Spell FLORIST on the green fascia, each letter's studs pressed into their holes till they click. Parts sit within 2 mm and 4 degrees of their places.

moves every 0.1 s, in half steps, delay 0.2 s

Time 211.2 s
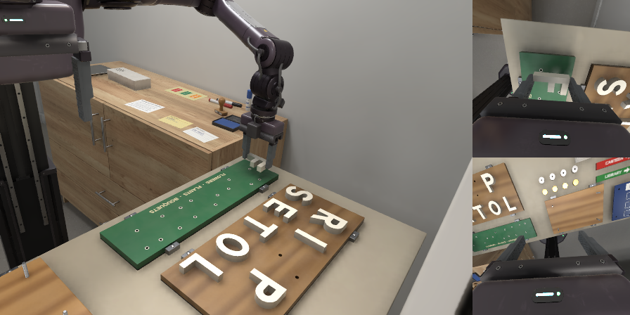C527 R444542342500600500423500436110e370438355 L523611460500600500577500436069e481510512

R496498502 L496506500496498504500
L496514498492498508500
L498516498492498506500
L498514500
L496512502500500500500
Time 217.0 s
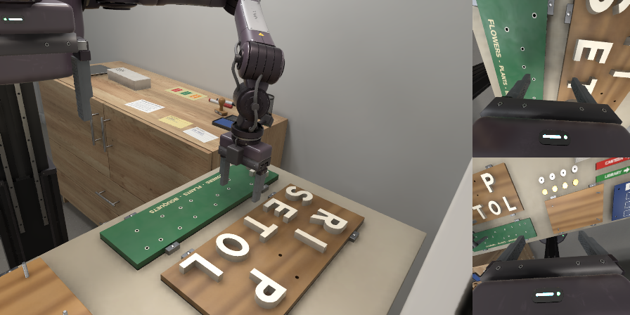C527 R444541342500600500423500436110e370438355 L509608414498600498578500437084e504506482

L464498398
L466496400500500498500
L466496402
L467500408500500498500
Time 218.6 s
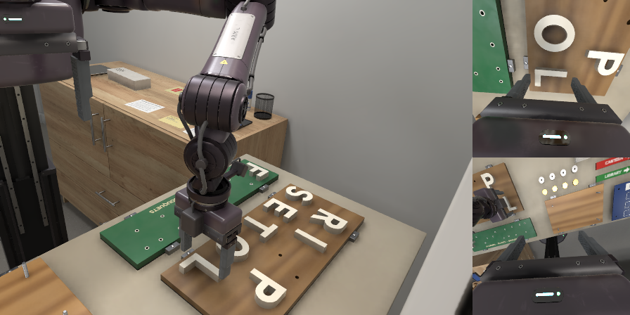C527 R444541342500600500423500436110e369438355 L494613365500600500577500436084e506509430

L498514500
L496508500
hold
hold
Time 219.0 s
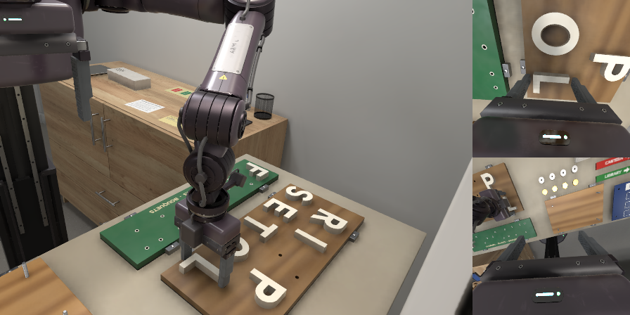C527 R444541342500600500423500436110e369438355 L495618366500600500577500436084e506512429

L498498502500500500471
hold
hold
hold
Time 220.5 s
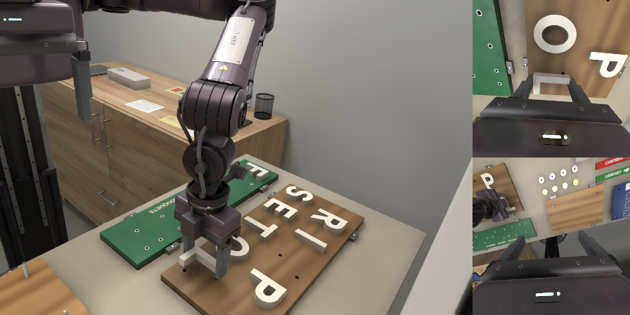C527 R444542342500600500423500436110e369438355 L495613366500600500577500436069e506509431

L520490599e513486591
L522498607e506492599
L522498607e498496600
L522498605
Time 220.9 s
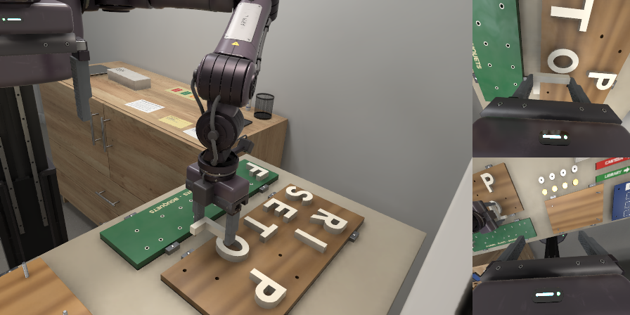C527 R444541342500600500423500436110e369438355 L498607382500600500577500436069e510505448

L522498603
L522498603
L522498605
L522500607
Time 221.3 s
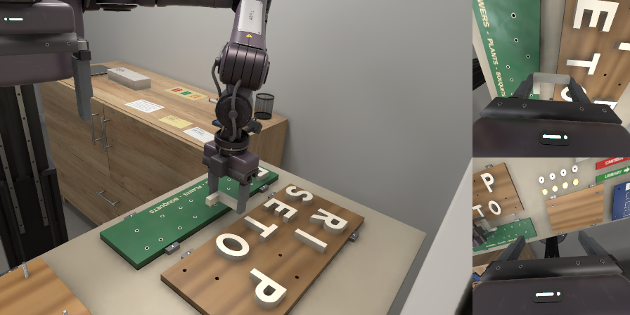C527 R444541342500600500423500436110e369438355 L504607406500600500577500436069e507505473

L522500605
L522498601
L518502595
L513514577e455512545
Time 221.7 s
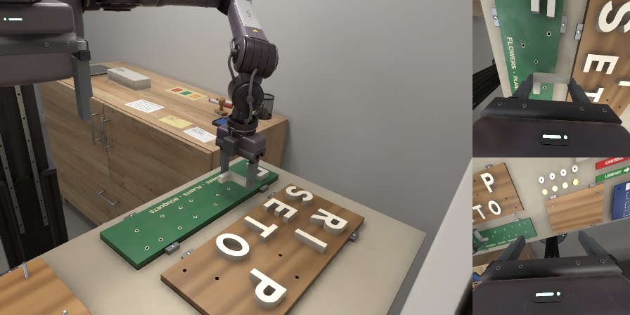C527 R444541342500600500423500436110e369438355 L509607430500600500577500436069e496508496

L511526553e475512523
L506526526
L500520508
L496512502
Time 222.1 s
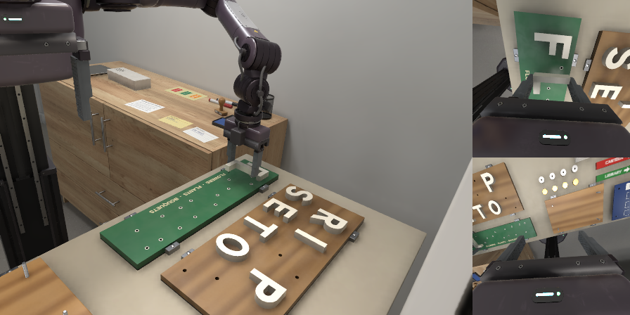C527 R444541342500600500423500436110e369439355 L513610447500600500577500436069e486510508

hold
hold
L498496502
L498498502
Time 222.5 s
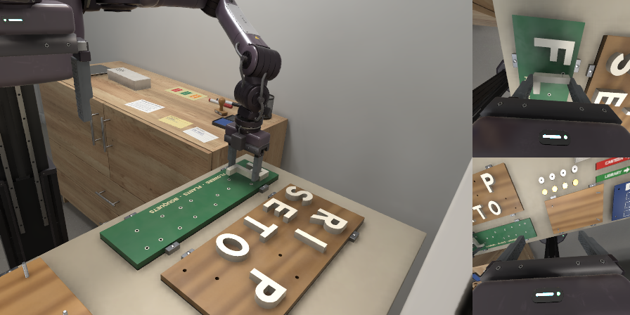C527 R444542341500600500423500436110e369439355 L514614448500600500577500436069e486510508

L498504500
L496508498
L496508498
L498508500
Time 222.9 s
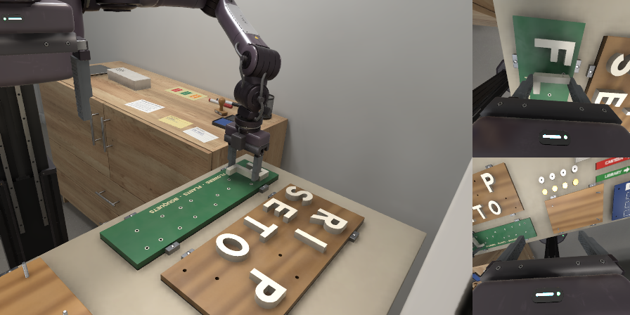C527 R444541342500600500423500436110e369439355 L514614448500600500577500436069e486510508

L498508502
L496506502
hold
hold
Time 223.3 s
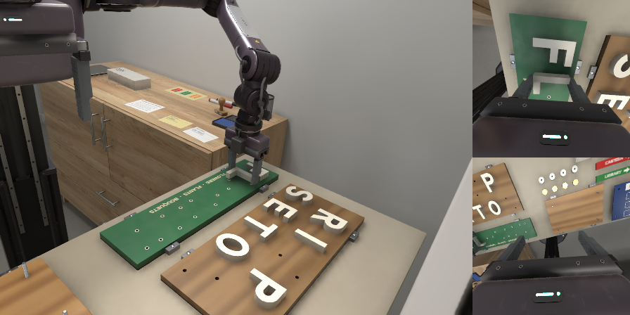C527 R444542342500600500423500436110e369439355 L514616448500600500577500436069e487510507

L498498500
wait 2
L496504500
L496510500
L498514500
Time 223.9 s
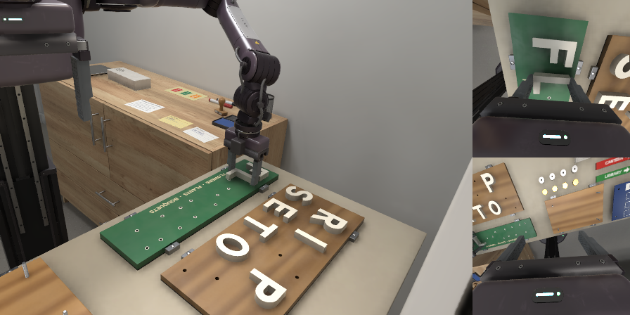C527 R444541342500600500423500436110e369439355 L514617448500600500577500436069e487510506

L498518500
L498524502
L498528502
hold
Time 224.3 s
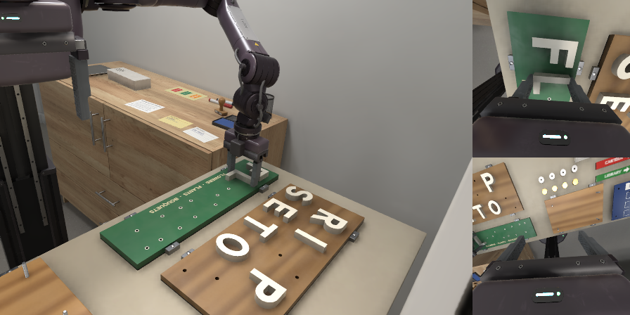C527 R443541342500600500423500436110e369438355 L513618448500600500577500436069e488509505

hold
hold
hold
L498514502
L498504502
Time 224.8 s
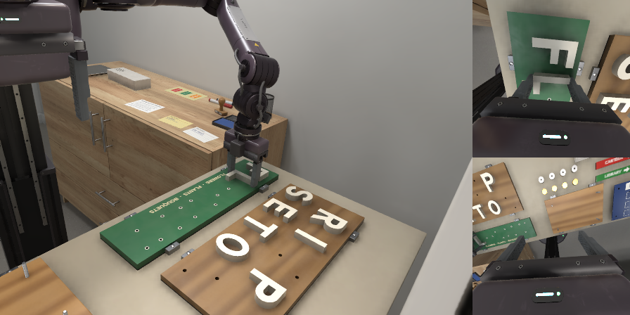C527 R443542342500600500423500436110e370439355 L513618448500600500577500436069e489509505

L498500500
L498496500
L498494500
hold
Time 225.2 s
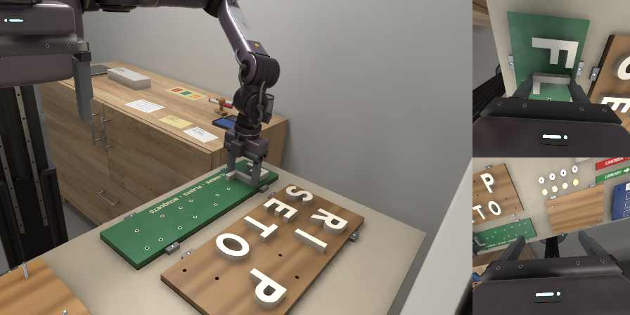C527 R444542342500600500423500436110e370439355 L513618448500600500577500436069e488510505

L498494500500500498500
hold
hold
L498498500
L498500500500500498515
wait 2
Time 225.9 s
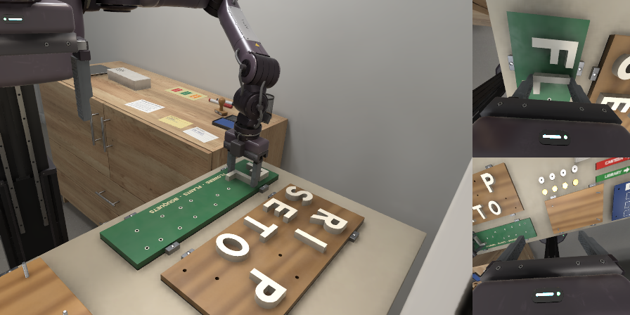C527 R444541342500600500423500436110e369438355 L513618448500600500577500436069e488509506

hold
hold
hold
L496494500
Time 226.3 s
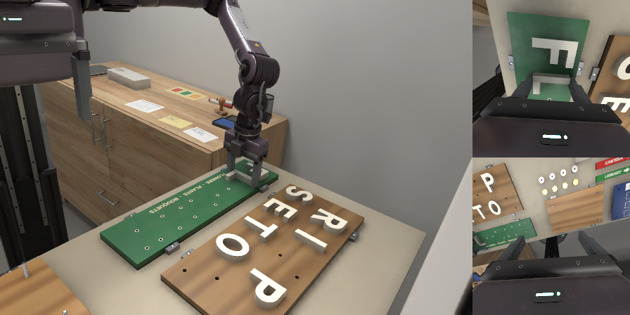C527 R444541342500600500423500436110e369439355 L514618448500600500577500436079e488509505

L496476500
L496456496
L493452480
L493458455
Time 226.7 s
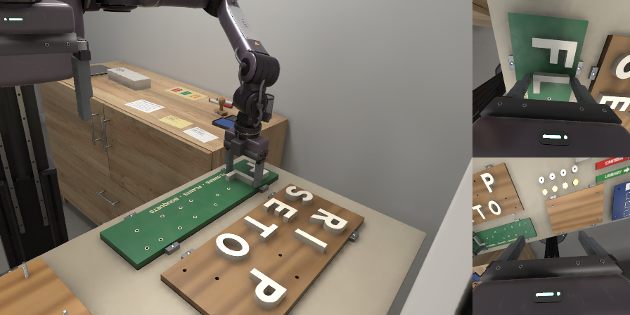C527 R444541342500600500423500436110e369439355 L514616448501600500577500436084e487509506

L492474427
L489490407
L488498399
L488498399
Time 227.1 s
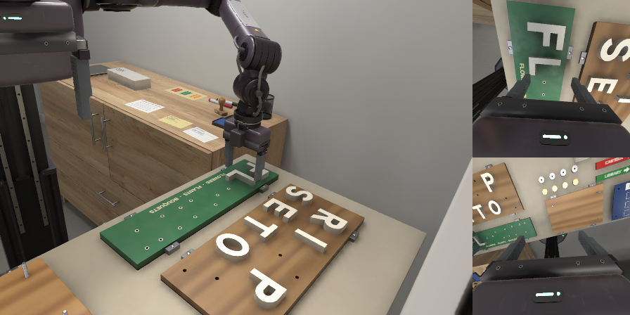C527 R444541342500600500423500436110e369439355 L513608438501600500577499436084e492509502

L486496401
L486496403
L488498403
L488498401
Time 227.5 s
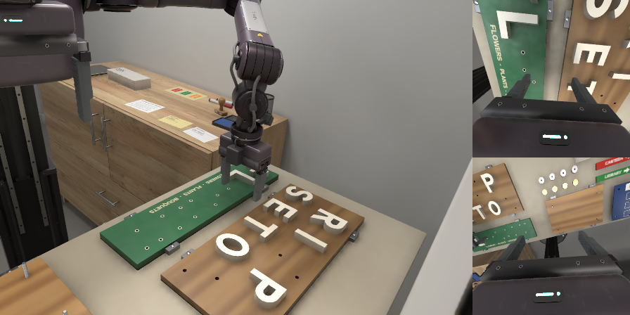C527 R444542341500600500423500436110e369439355 L511608415501600501577500436084e504507482

L488498405e516500401
L489500413e507496408
L490506429498500500500
L491512449
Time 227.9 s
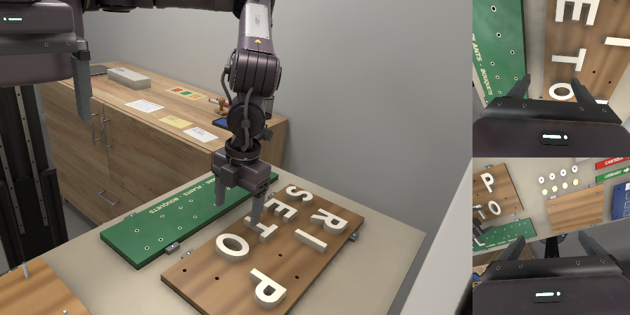C527 R444541342500600500423500436110e369438355 L508608394501600501577500436084e509507460

L494516474
L497514490
L498508498500500500500
hold
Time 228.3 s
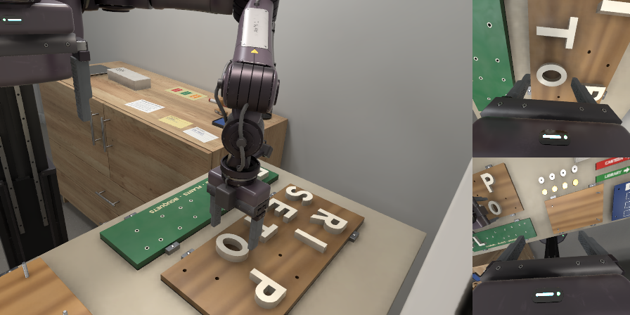C527 R444542342500600500423500436110e369438355 L507611381500600500577500436084e509508448

hold
L498510500
L498522500500498500500
L496526502
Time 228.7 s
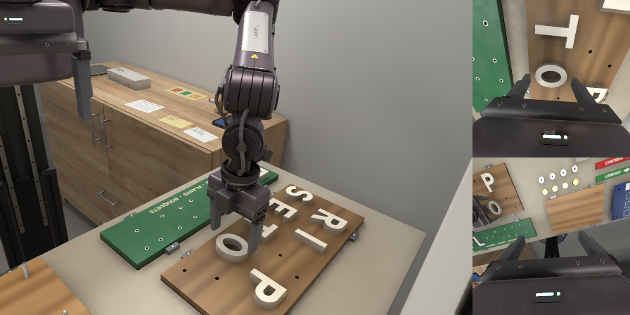C527 R444541342500600500423500436110e369438355 L507612381500600500577500436084e509509447

L498522502
L498514502
L496506502
L496502500
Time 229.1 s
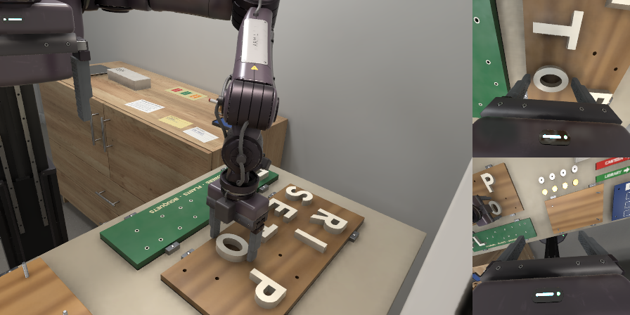C527 R444541342500600500423500436110e369438355 L507617381500600500578500437084e509511445

hold
hold
L498496500500500500471
hold
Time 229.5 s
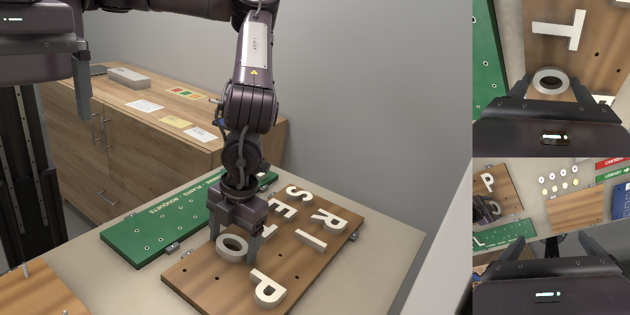C527 R444541342500600500423500436110e369438355 L507619381500600500578500437084e509512445

hold
L496498502
hold
hold
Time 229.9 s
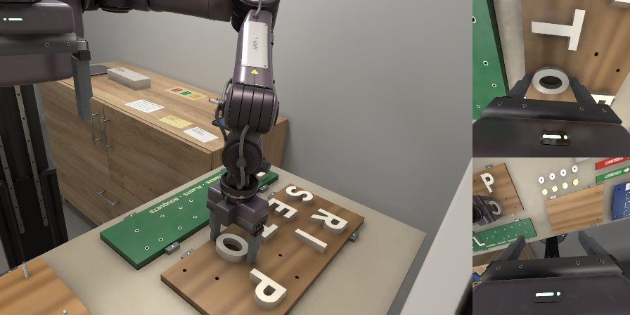C527 R444541342500600500423500436110e369438355 L507618381500600500578500437076e509512445

hold
hold
L498490500
L498482500
L496472502
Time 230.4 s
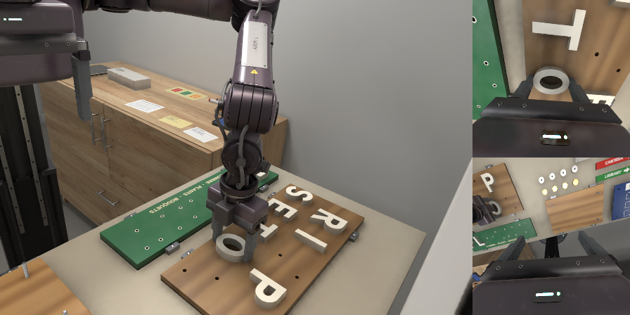C527 R444541342500600500423500436110e369438355 L507618381500600500578500437069e509512445

L496464506
L495456522
L491456544
L490472572
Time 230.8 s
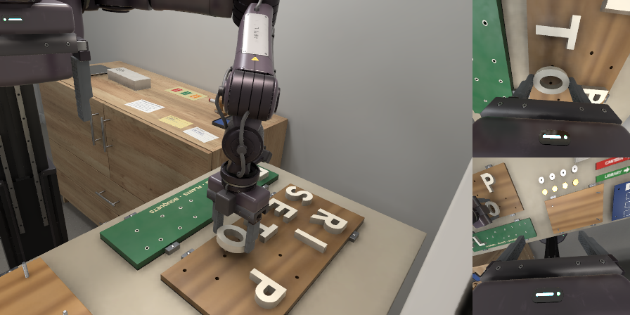C527 R444542342500600500423500436110e369438355 L507612382500600500578500437069e509509447

L487488589e495490582
L486496599
L486498597
L486500597
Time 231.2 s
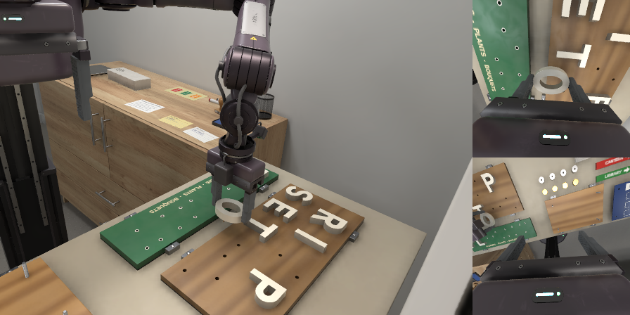C527 R444541342500600500423500436110e369438355 L505606399500600500578500437069e509506463

L486498595
L487500591
L487504585500502500500
L490516564
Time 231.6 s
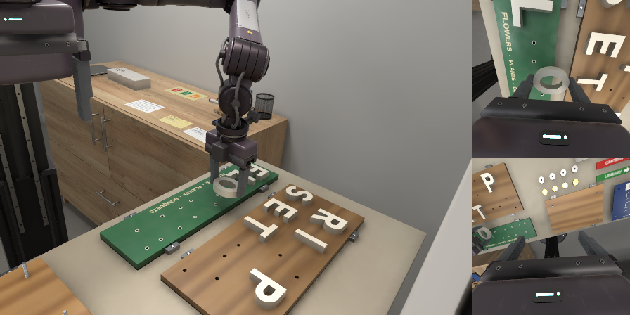C527 R444542342500600500423500436110e370438355 L503607420500600500578500437069e503507485

L492528542502500500500
L497526520
L498518506
L498508500
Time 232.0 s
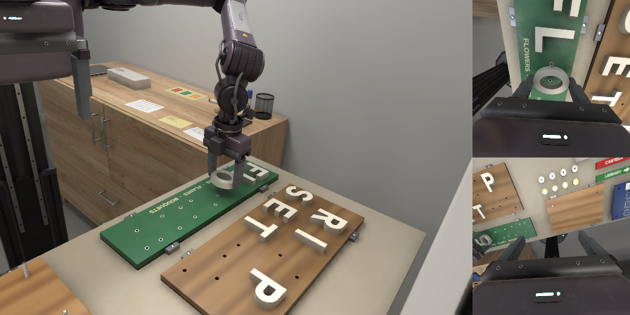C527 R444541342500600500423500436110e370438355 L501611433500600501577501436069e495508497

L496502500
hold
hold
L498502502
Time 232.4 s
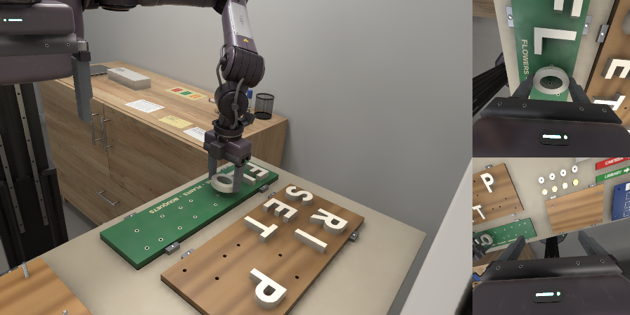C527 R444542342500600500423500436110e370438355 L501613433500600501577501436069e495508497

L498508500
L498510500
L498508500
L496506500
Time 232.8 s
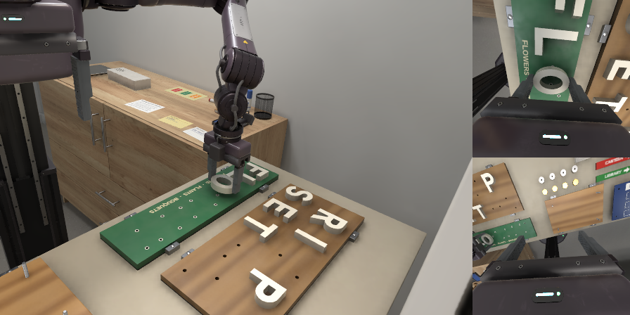C527 R444541342500600500423500436110e370438355 L501615433500600501577501436069e496508497

L496506500
hold
hold
hold
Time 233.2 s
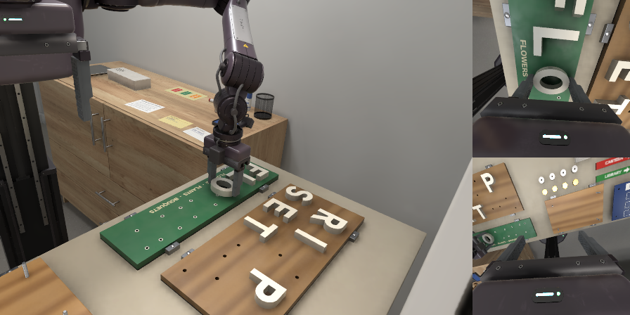C527 R444541342500600500423500436110e370438355 L501617433500600501577500436069e496508496

L496504500
L496510500
L498516502
L498518502
L498524502500500500500
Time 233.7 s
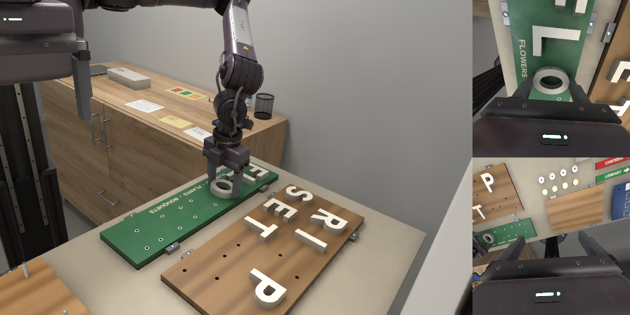C527 R444541342500600500423500436110e370438355 L501618433500600501577501436069e497508495

L498526502
L496526502
hold
hold
